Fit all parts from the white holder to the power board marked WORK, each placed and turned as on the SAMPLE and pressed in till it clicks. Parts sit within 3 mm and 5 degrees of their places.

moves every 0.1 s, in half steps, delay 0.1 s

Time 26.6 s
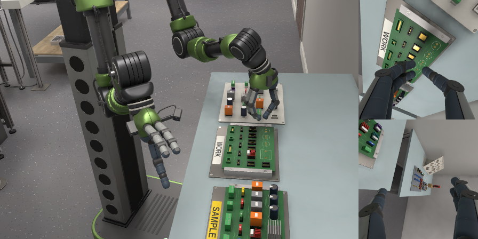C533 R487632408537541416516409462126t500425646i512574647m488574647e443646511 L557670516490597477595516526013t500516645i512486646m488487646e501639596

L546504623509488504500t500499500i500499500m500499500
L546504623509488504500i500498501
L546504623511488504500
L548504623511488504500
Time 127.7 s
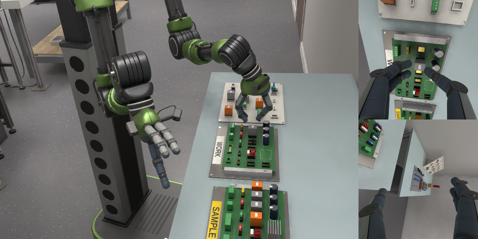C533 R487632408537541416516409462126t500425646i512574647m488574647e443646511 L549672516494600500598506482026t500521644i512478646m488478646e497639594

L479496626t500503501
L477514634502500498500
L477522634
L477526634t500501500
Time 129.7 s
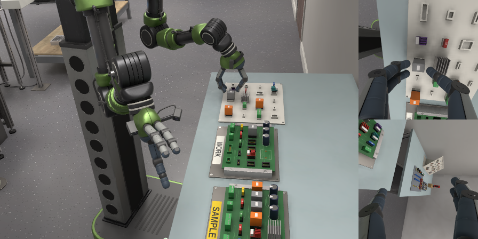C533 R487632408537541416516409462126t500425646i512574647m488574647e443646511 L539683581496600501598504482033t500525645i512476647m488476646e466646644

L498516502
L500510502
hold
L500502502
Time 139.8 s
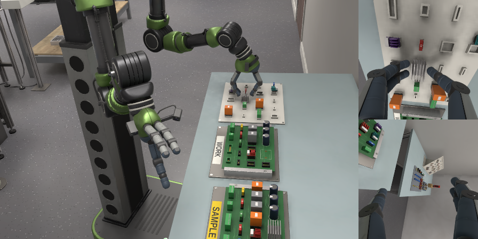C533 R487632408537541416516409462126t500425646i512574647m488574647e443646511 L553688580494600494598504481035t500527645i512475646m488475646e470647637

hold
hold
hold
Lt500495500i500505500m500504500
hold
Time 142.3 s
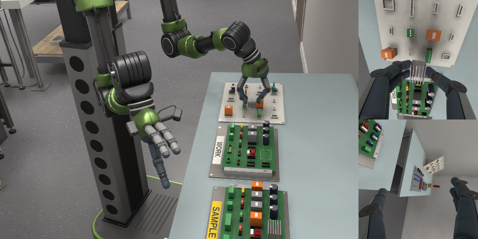C533 R487632408537541416516409462126t500425646i512574647m488574647e443646511 L554675544494600495598505481026t500521645i512479647m488478647e489646617

L506484369
L506484369
L506484369
L506482369
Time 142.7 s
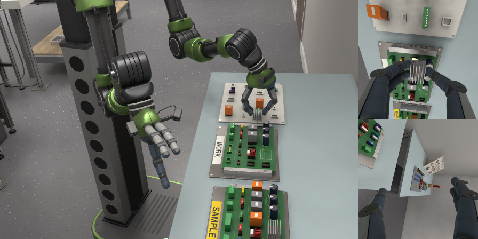C533 R487632408537541416516409462126t500425646i512574647m488574647e443646511 L555673521494600495598505481026t500521645i512479647m488478647e497641600

L504490369498500502500
L503504372
L504528393
L502552425
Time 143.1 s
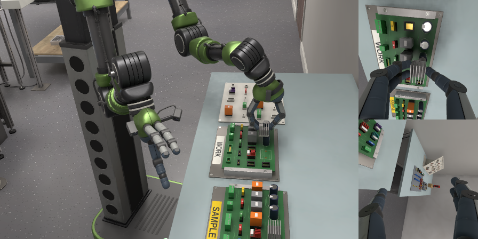C533 R487632408537541416516409462126t500425646i512574647m488574647e443646511 L556672497493600495598506481026t500521645i512479647m488478647e504631582

L501558462
L501544486
L500524500
hold
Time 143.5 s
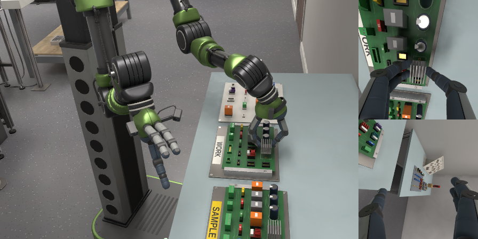C533 R487632408537541416516409462126t500425646i512574647m488574647e443646511 L556681490493600495598506481026t500521645i512479647m488478647e505625574

hold
hold
hold
L499504504500498502500t500486495i500512496m500512496
L501510504t500479491i500518494m500518493
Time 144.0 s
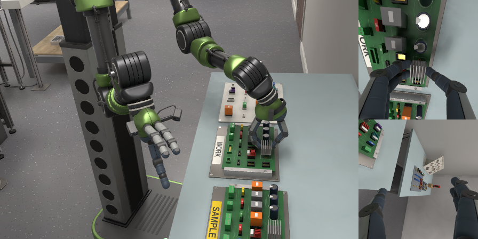C533 R487632408537541416516409462126t500425646i512574647m488574647e443646511 L556682490493600494598506481026t500521645i512479647m488478647e505625575

L501512504t500478490i500519493m500519493
L502510502500500502500t500478491
hold
hold
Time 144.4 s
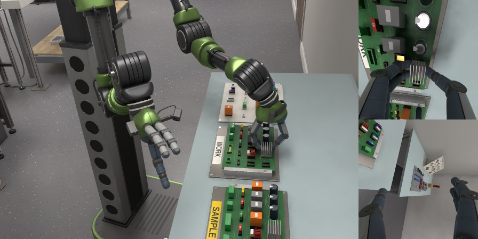C533 R487632408537541416516409462126t500425646i512574647m488574647e443646511 L556684490492599494598507482024t500520645i512479646m488479646e506625574

L497498504
hold
hold
hold
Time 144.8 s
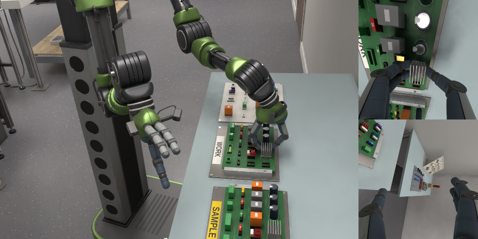C533 R487632408537541416516409462126t500425646i512574647m488574647e443646511 L556684490491599494598508482024t500520645i512479646m488479646e506625574

hold
L500498502502500498500
L500500502
L498502502
L497506504
L497510504
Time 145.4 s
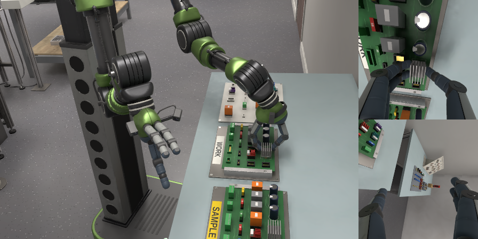C533 R487632408537541416516409462126t500425646i512574647m488574647e443646511 L556685490492600495598507482024t500520645i512479646m488479646e506624574

L497516506
L497520506
L497528508
L497528508502502500500
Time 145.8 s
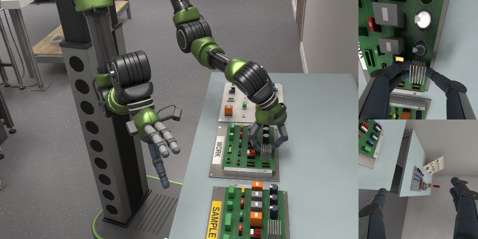C533 R486632408537541416516409463126t500425646i512574647m488574647e443646511 L556686490492600495598507482024t500520645i512479646m488479646e506624574

Lt500478490m500517494
hold
hold
hold
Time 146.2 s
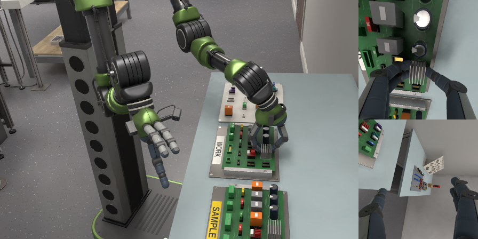C533 R486632408537541416516409462126t500425646i512574647m488574647e443646511 L556686490493600495598506481024t500519644i512479646m488479645e506624574

L497508506
L497496504
L497492504
L497492504
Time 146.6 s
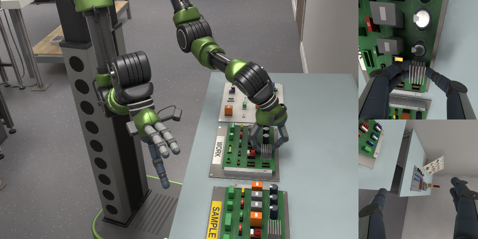C533 R487632408537541416516409462126t500425646i512574647m488574647e443646511 L556686490492600496598507481024t500519644i512478646m488478646e506624573

hold
hold
hold
hold
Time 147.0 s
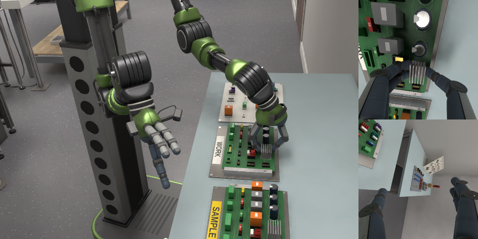C533 R487632408537541416516409462126t500425646i512574647m488574647e443646511 L556686490492600496598507481024t500520644i512479646m488479646e506624574

hold
L497498504
L497502504t500483494i500514496m500513496
Lt500494498i500505499m500505499
Lt500501500i500499500m500499500
Lt500501500m500499500
L497500504
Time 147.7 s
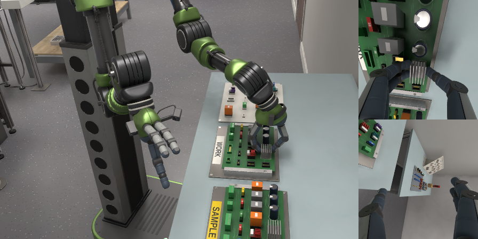C533 R487632408537541416516409462126t500425646i512574647m488574647e443646511 L556686490492600496598507481028t500522644i512477647m488477646e506624574

L497494504
L497484504
L497468504
L497454504t500498499m500501500
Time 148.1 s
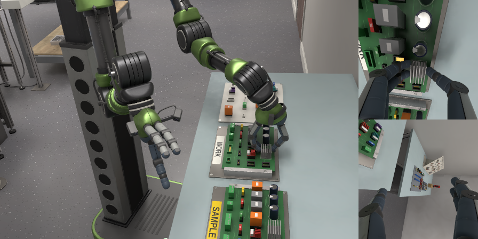C533 R487632408537541416516409462126t500425646i512574647m488574647e443646511 L556684490492600496598507481029t500523645i512477646m488477646e506625574

L497436516500496500500t500497499
L498426534500492500500t500502501i500504500m500503501
L499436569500486502500m500504500
L499460604501482504500t500504501i500504500m500504500
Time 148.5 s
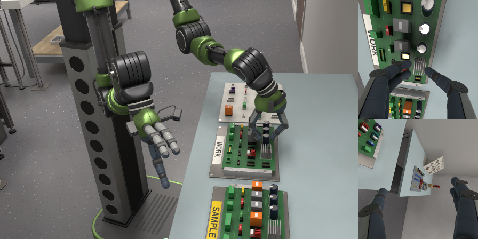C533 R487632408537541416516409462126t500425646i512574647m488574647e443646511 L556674493492600495598507484026t500522644i512479646m488479647e505626575

L499486626501478504500i500505500m500505500
L498504634501476504500m500504500
L497514636501474504500i500499500m500499500
L497516636501474504500t500493499i500503499m500503499
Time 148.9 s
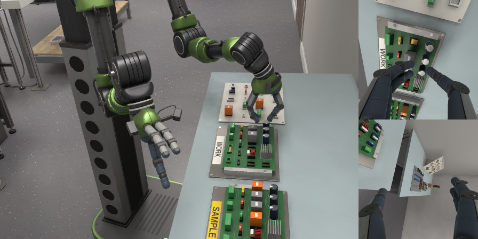C533 R487632408537541416516409462126t500425646i512574647m488574647e443646511 L556672516491599494600509499025t500525645i512484646m488484646e501637592

L498518634503474505500t500498500i500502500m500502500
L498518634503474505500t500494500
L498518634501474504500t500493498i500506498m500506498
L497516636502474502500t500499500i500501500m500501500
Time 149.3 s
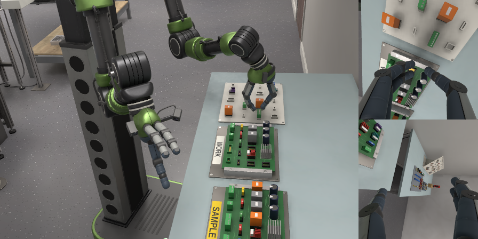C533 R487632408537541416516409462126t500425646i512574647m488574647e443646511 L556675536489599493599512513018t500520645i512486646m488485646e497642603

L497516636502476502500t500497501
L496516633502476502500
L496516633501476504500t500497501
L496516633501474504500t500494497i500505498m500506498
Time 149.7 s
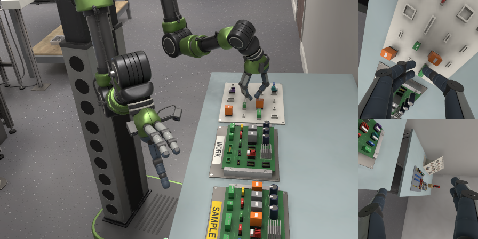C533 R487632408537541416516409462126t500425646i512574647m488574647e443646511 L556678559489599491595513527013t500516645i512487646m488487646e490646618

L498518632503474505500t500499500i500499500m500499500
L497520628504476503500
L498522611502480502500m500497501
L496524589502484502500i500499501
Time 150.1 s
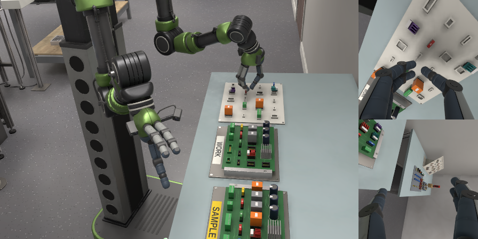C533 R487632408537541416516409462126t500425646i512574647m488574647e443646511 L556681582488599490590515541011t500515645i512487646m488487646e481648628

L498522555
L500518524
hold
hold
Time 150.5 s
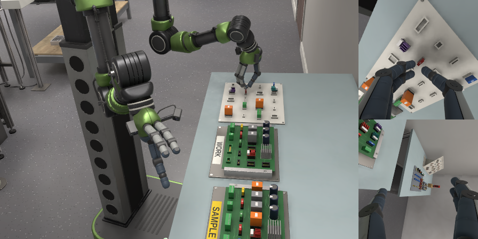C533 R487632408537541416516409462126t500425646i512574647m488574647e443646511 L556685590487599490587516546012t500515645i512486647m488486646e476648632

L498500502
hold
hold
L500510502
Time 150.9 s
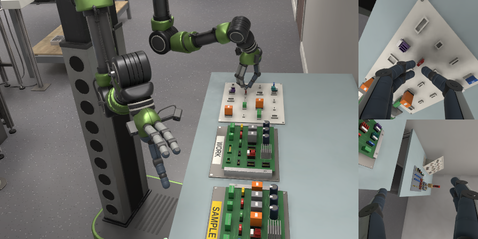C533 R487632408537541416516409462126t500425646i512574647m488574647e443646511 L556685591487599490587516546012t500515645i512486647m488486646e476648632

L500520502500498500500
L500524502
L498520502
L498514502
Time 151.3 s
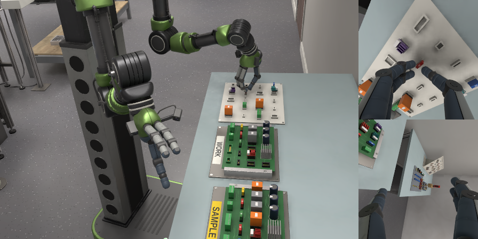C533 R487632408537541416516409462126t500425646i512574647m488574647e443646511 L556688590487599490587516547012t500515645i512486647m488486646e476648632

L498510502
hold
L500502502
hold
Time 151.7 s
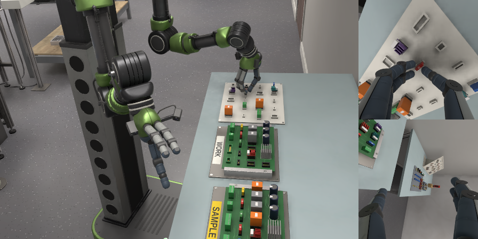C533 R487632408537541416516409462126t500425646i512574647m488574647e443646511 L556690590487599490587516547012t500515645i512486647m488486646e475648632

Lt500495500i500505500m500504500
hold
Lt500495500i500505500m500504500
Lt500495500i500505500m500504500
Lt500495500i500505500m500504500
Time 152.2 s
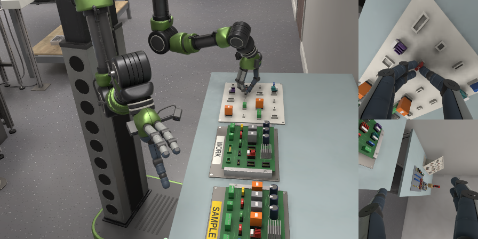C533 R487632408537541416516409462126t500425646i512574647m488574647e443646511 L556690591487599490587516547003t500510646i512491647m488490646e475648632

Lt500500499i500501500m500504501
Lt500498499i500503499m500499500
Lt500496498i500505498m500501499
L498496502
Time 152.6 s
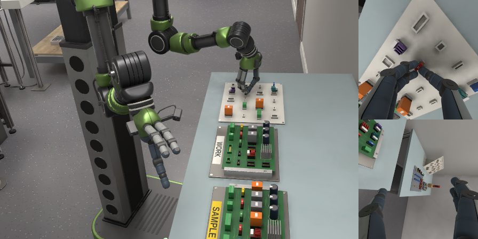C533 R487632408537541416516409462126t500425646i512574647m488574647e443646511 L556690591487599490587516547000t500509645i512491648m488493647e475648632

L498490502
L498482502i500505498
L500472502
L497466485t500497499
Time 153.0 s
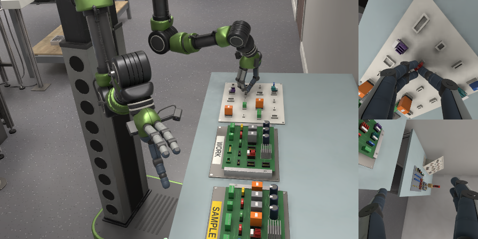C533 R487632408537541416516409462126t500425646i512574647m488574647e443646511 L555688591487599490587516547000t500507645i512492648m488493646e475648632

L492464456
L484468420
L481476395
L478482380
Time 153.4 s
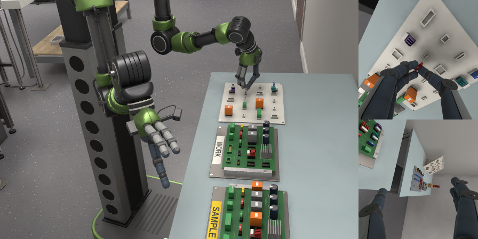C533 R487632408537541416516409462126t500425646i512574647m488574647e443646511 L554682582488599490587516547000t500507645i512492648m488494646e481648629

L477484374
L475486371
L475486371
L475486371500498500500
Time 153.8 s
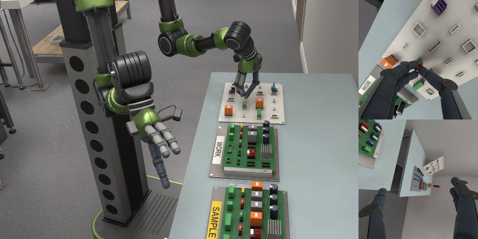C533 R487632408537541416516409462126t500425646i512574647m488574647e443646511 L551680563488599491587515547000t500507645i512492648m488494646e487647621

L475486371
L475486373
L475486373
L477484374
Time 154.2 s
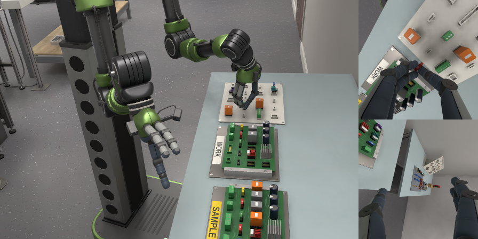C533 R487632408537541416516409462126t500425646i512574647m488574647e443646511 L546678540488599491587515548000t500507645i512492648m488494646e493644607

L477484374
L477484374
L477484374
L477488374
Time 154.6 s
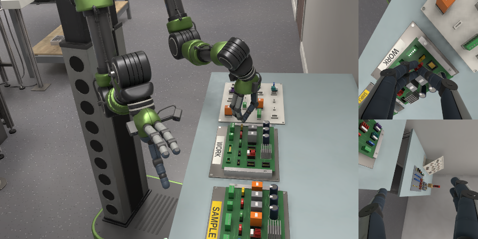C533 R487632408537541416516409462126t500425646i512574647m488574647e443646511 L542676517488599491587515548000t500507645i512492648m488494646e498637590

L477496374498498500500
L478512390
L483530417
L489538451
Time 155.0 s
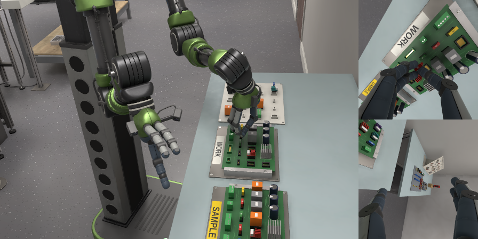C533 R487632408537541416516409462126t500425646i512574647m488574647e443646511 L538675495488599491586515548000t500507645i512492648m488494646e500626573

L496532479
L497520495
hold
hold
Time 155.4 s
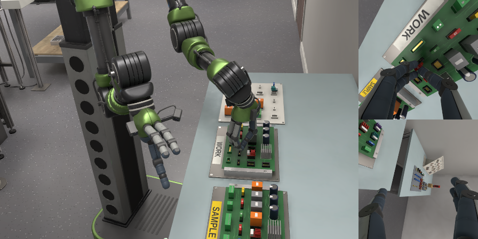C533 R487632408537541416516409462126t500425646i512574647m488574647e443646511 L537681489488599491586515549000t500507645i512492648m488494646e500621567

L500498502
hold
hold
L501500504500500510500t500495498i500509496m500503499
L503502505502498523500t500490496i500513494m500507497
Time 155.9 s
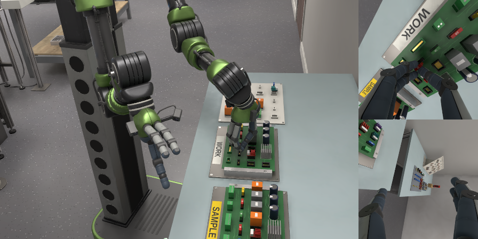C533 R487632408537541416516409462126t500425646i512574647m488574647e443646511 L537682489488599491586515548000t500507645i512492648m488494646e500621567

L505504505502496531500t500487494i500515493m500509496
L506504503500496531500
L504504503500498522500
L501504504i500516492
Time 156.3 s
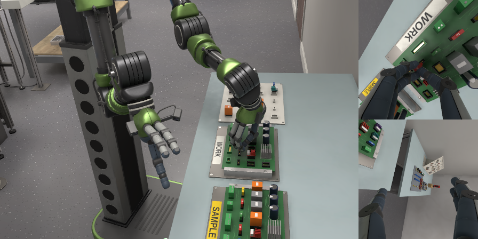C533 R487632408537541416516409462126t500425646i512574647m488574647e443646511 L537683489474596491582527550000t500505644i512492647m488498644e505617565

L499502504
L497502504
hold
hold
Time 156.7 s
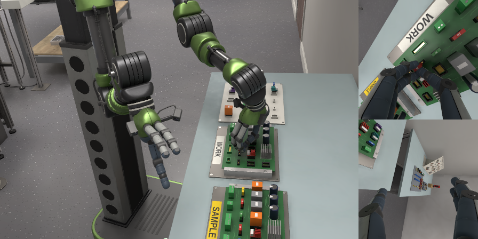C533 R487632408537541416516409462126t500425646i512574647m488574647e443646511 L537683489469595491581531550000t500505644i512493647m488498644e507615564

hold
L497500504499498492500
L497502504501496482500
L495502505500496476500
L493502503500496476500
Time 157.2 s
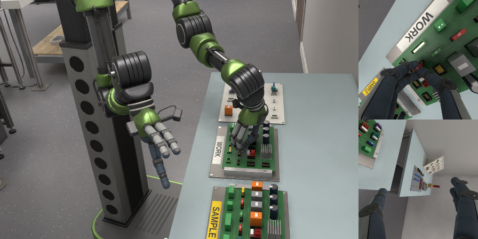C533 R487632408537541416516409462126t500425646i512574647m488574647e443646511 L537684489475596491582526551000t500505644i512493647m488498644e504617565

L495506505501496484500
L497512506
L499516506
L497520506
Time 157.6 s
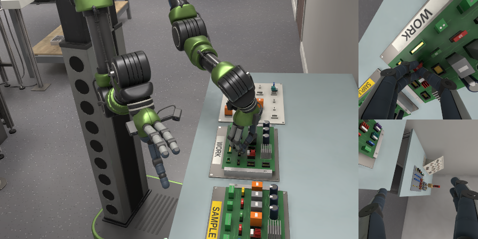C533 R486632408537541416516409462126t500425646i512574647m488574647e443646511 L537685489484598491583518553000t500505644i512493647m488498644e502619566

L497518506
L497516506t500491496
hold
hold
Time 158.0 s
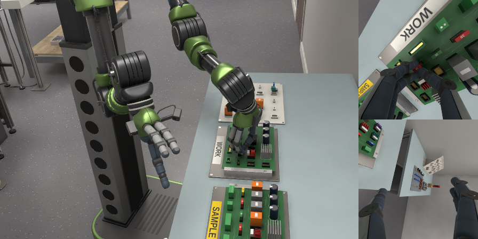C533 R486632408537541416516409462126t500425646i512574647m488574647e443646511 L537686489484598491583518553000t500504643i512492647m488497644e502618566

L499506504
L500500502t500494498i500513495m500504498
L500498502t500498499i500504498m500501499
Lt500501500i500499500m500499500
Lt500502500i500498500m500498500
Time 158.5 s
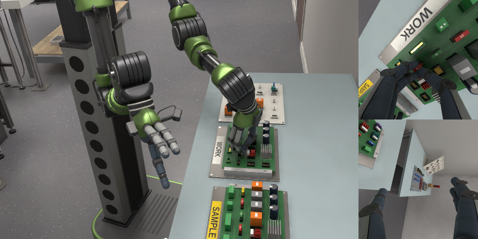C533 R487632408537541416516409462126t500425646i512574647m488574647e443646511 L537686489484598491583518553000t500505644i512492647m488497644e502618565

Lt500503500i500497500m500497500
Lt500504499i500497499m500496500
Lt500507500i500496499m500493501
Lt500507501i500497500m500493502
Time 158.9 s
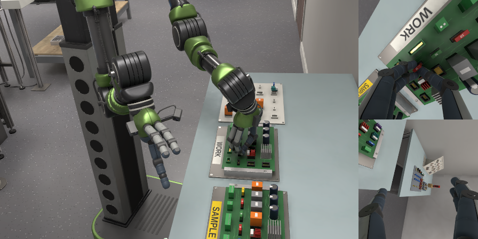C533 R487632408537541416516409462126t500425646i512574647m488574647e443646511 L537686489484598491583518553001t500509643i512488646m488493644e502619566

L498496502t500505502
L500486502m500497501
L497474504m500498501
L495464503499504496500
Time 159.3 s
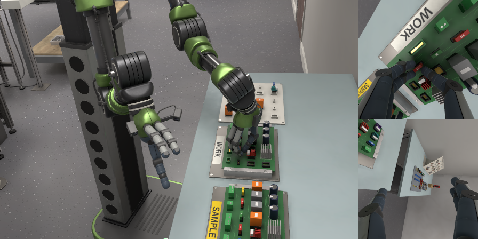C533 R487632408537541416516409462126t500425646i512574647m488574647e443646511 L537686489484598491583518553011t500515645i512486647m488488646e502619566

L489464502496508489500
L478472500496512487500
L469484500496510487500
L474490499498508491500
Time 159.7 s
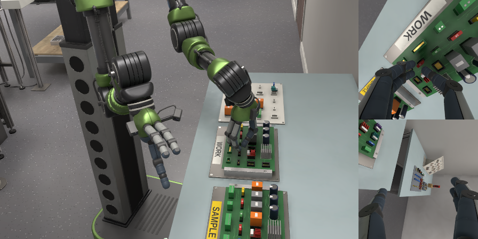C533 R487632408537541416516409462126t500425646i512574647m488574647e443646511 L535680489489599490586515549012t500515645i512486647m488487647e498622568

hold
L496498501
hold
hold
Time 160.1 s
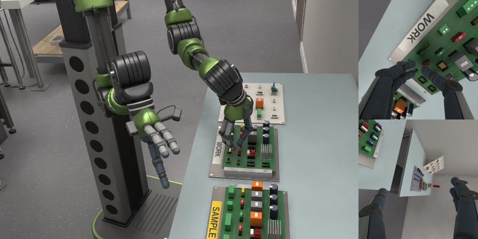C533 R487632408537541416516409462126t500425646i512574647m488574647e443646511 L532679488491599490588513547012t500515645i512486647m488487647e497623569

L497504504
L497508504
L499514504
L503514507
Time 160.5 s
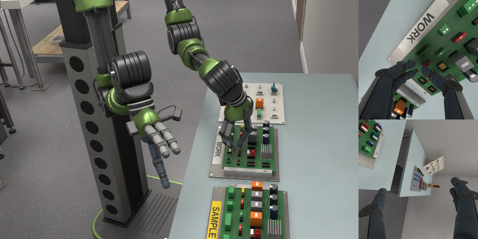C533 R487632408537541416516409462126t500425646i512574647m488574647e443646511 L532680489491599490588513547012t500515645i512486647m488487647e497623569

L505514507
L505512507
L505514507t500503501
L505516507
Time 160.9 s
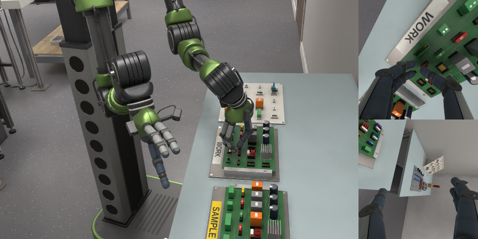C533 R486632408537541416516409462126t500425646i512574647m488574647e443646511 L533682489491599489588513547009t500512644i512486647m488487647e497623569

L505518507t500506503
L503518507t500507503
Lt500508503
Lt500510504
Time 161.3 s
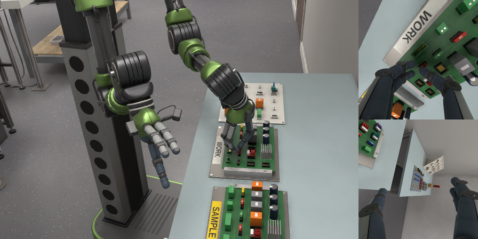C533 R486632408537541416516409462126t500425646i512574647m488574647e443646511 L534683489491599489588513547007t500510643i512486647m488487647e498624570

Lt500511504
Lt500512505
Lt500513505
L499512506t500514505
